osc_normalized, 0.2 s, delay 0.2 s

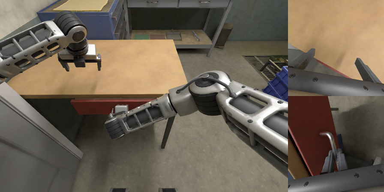R 457 88 708, 70 0 -72, -72 -1 -70, 10. L 558 250 906, 36 27 -89, 27 -95 -18, 110. Base. Head 0 49. Camera 117 -1 1229, 66 0 -75, 0 -100 0

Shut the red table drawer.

[0.029, 0.000, 0.000, 0.000, 0.000, 0.000, 1.00, 0.000, 0.000, 0.000, 0.000, 0.000, 0.000, -1.00, 0.000, 0.000, 0.000, 0.000, 0.000]
